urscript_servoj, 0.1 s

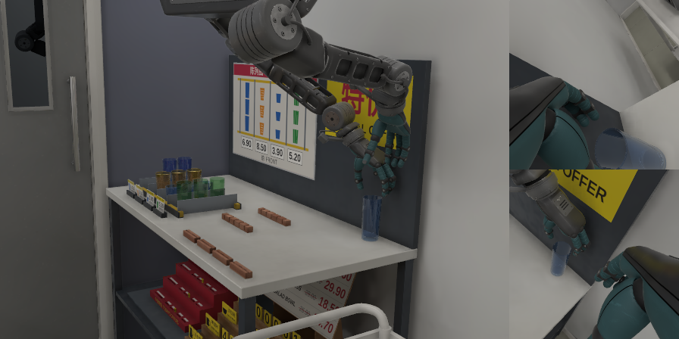R joints -58 2 17 138 32 -54 -11, 194 -283 270, -13 20 -97, 99 -2 -14, 96, tips 15 -12 123, 21 106 124, 4 106 125, -13 107 122. L joints 53 -1 -113 65 50 -19 -9, 382 -172 149, 24 -2 -97, 8 100 0, 68, tips 15 -5 125, 24 -88 125, 6 -88 125, -10 -40 66. Torso joints 725. Base. Camera -1003 -910 519, 75 63 -20, 65 -76 1
servoj([-1.0177, 0.0396, 0.2967, 2.4046, 0.5666, -0.9479, -0.1848]) # right
rq_move(0) # right
set_thumb([0.015, -0.012, 0.123]) # right
set_index([0.021, 0.106, 0.124]) # right
set_middle([0.004, 0.106, 0.125]) # right
set_ring([-0.013, 0.107, 0.122]) # right
servoj([0.9185, -0.0110, -1.9690, 1.1280, 0.8802, -0.3337, -0.1581]) # left
rq_move(75) # left
set_thumb([0.015, -0.005, 0.125]) # left
set_index([0.024, -0.088, 0.125]) # left
set_middle([0.006, -0.088, 0.125]) # left
set_ring([-0.010, -0.040, 0.066]) # left
set_torso([0.725])
set_base([0.000, 0.000, 0.0000])

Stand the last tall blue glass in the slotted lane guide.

servoj([-1.0184, 0.0401, 0.2975, 2.4047, 0.5681, -0.9473, -0.1853]) # right
servoj([0.9090, -0.0234, -1.9791, 1.0975, 0.8968, -0.3154, -0.1720]) # left
rq_move(74) # left
set_thumb([0.015, -0.006, 0.125]) # left
set_ring([-0.010, -0.041, 0.065]) # left
set_base([0.000, 0.000, 0.0001])
